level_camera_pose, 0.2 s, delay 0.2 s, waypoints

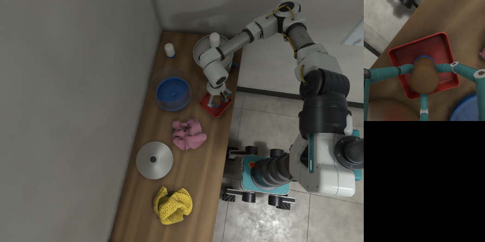R 26 1203 447, 0 100 0, -100 0 0, 44, tips 0 -28 199, 24 15 199, -26 15 199. Base. Camera 1276, -12 96 27, 99 12 0
R506801362500600500400500500044t500500500i500500500m500500500 B500500500

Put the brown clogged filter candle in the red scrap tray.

R506802362500600500400500500049t500497500i502502500m498502500
